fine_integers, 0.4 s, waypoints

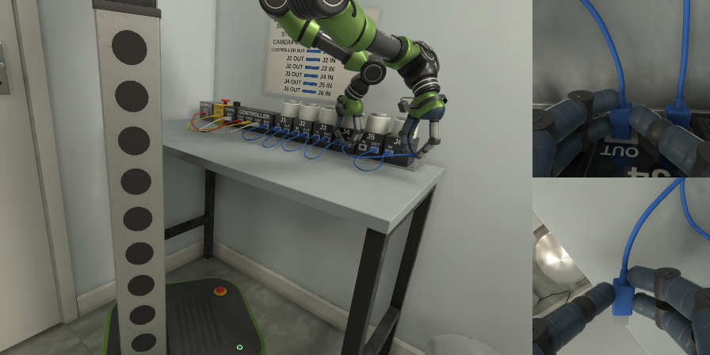R 564 -233 900, -1 0 -100, -6 100 0, 9, tips 0 -13 144, 12 13 146, -12 14 146. L 524 11 870, 8 -7 -99, -43 90 -10, 8, tips 0 14 144, 12 -10 146, -12 -13 146. Base. Camera -99 -835 1062, 36 88 -32, 93 -35 8
56421,-23262,89990,889,-31344,-66,917,0,-1271,14420,1152,1318,14578,-1151,1395,14649,52426,1084,86970,-6913,30018,-1313,806,0,1389,14413,1151,-970,14600,-1152,-1284,14622,0,0,0

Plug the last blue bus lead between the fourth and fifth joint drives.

56503,-23197,89973,890,-31337,-51,0,0,-440,14099,1151,691,14357,-1152,475,14333,53256,1481,87065,-6923,29924,-1308,0,0,70,13897,1152,148,14104,-1152,-222,14198,1,3,1
